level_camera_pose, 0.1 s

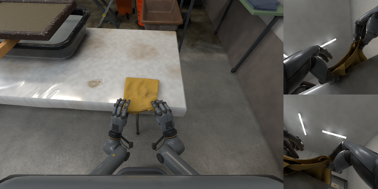R 62 544 322, -39 9 92, 0 -100 10, 3, tips 17 33 124, 24 52 125, 6 52 126, -13 48 121. L -75 579 331, 31 0 95, 2 100 0, 61, tips 17 -10 124, 27 -88 125, 6 -86 125, -16 -87 121. Base. Head 0 55. Camera 1325, 0 82 57, 100 0 0
R516636330461509592500400510003t500500500i500500500m500500500r500500500 L481645333531500595502600500061t500500500i500500500m500500500r500500500 B500500500 E500500

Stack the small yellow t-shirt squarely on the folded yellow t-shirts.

R516636330461509592500400510000t506540480i498475488m500484491 L481645333531500595502600500054t500496500i500504500m500505500r500504500 E501500
